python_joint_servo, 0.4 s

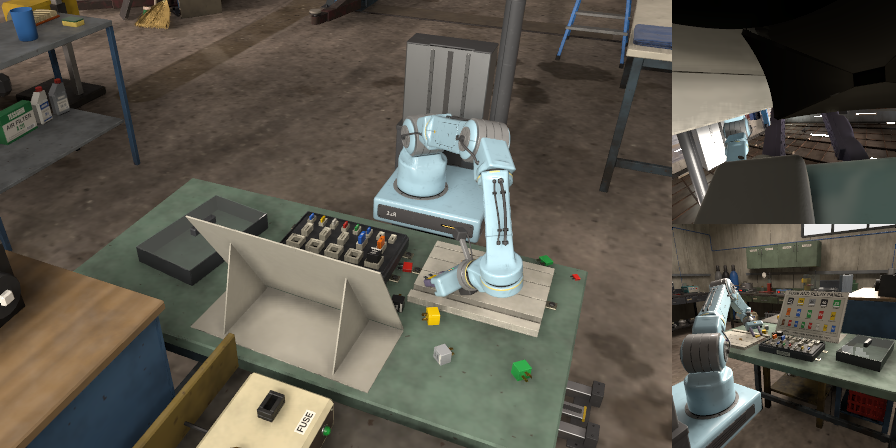R joints -38 62 -15 64 -61 128 -77, 546 204 31, -41 -71 -57, 87 -50 0, 36. Torso joints 489. Base. Camera 1688 454 941, -76 -34 -56, -41 91 -1
arm.servo_j([-0.666, 1.086, -0.260, 1.122, -1.068, 2.236, -1.348])
arm.gripper.move(0.036)
torso.move(0.489)
base.move(0.000, 0.000, 0.000)

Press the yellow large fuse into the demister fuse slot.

arm.servo_j([-0.666, 1.087, -0.260, 1.122, -1.067, 2.234, -1.346])
arm.gripper.move(0.001)
